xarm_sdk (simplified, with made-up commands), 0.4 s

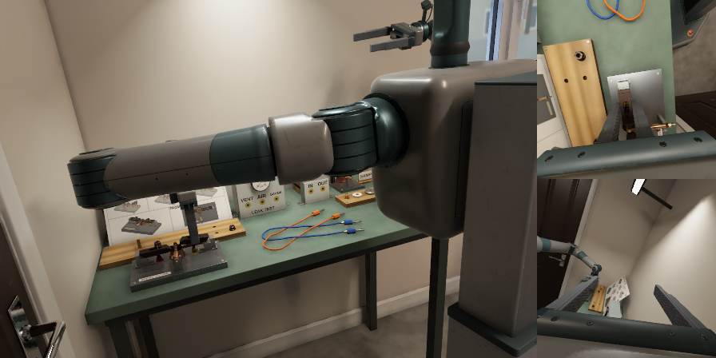R 550 -245 562, 34 94 -7, 91 -30 28, 128. L 556 416 68, 0 0 -100, -99 17 0, 25. Base. Camera -408 618 546, 85 -41 -32, -46 -88 -10
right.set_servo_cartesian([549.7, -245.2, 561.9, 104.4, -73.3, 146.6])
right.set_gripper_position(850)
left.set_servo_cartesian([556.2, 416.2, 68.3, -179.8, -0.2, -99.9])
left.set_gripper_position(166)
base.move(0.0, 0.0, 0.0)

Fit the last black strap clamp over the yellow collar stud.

right.set_servo_cartesian([549.5, -245.2, 562.0, 104.2, -73.2, 146.7])
left.set_servo_cartesian([556.8, 416.9, 61.3, -180.2, -0.6, -99.9])
left.set_gripper_position(1)
base.move(0.1, 0.0, 0.0)
